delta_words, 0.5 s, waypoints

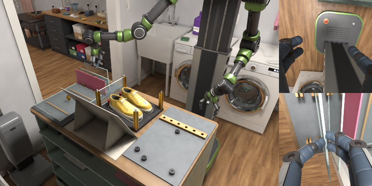R -326 717 1454, -9 99 -13, -55 -16 -82, 0, tips 0 -8 144, 12 7 146, -12 7 146. L 478 921 1168, 1 100 0, -81 0 59, 83, tips 0 51 145, 12 -49 147, -12 -50 146. Base. Camera 1748, 0 55 83, 100 0 0

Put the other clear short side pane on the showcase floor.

R left 86 up 102 away 24 tipnear 2 cw 4 tipleft 1t500525485i500477488m500481490 L right 0 open 1t500500500i500500500m500500500 B500500500
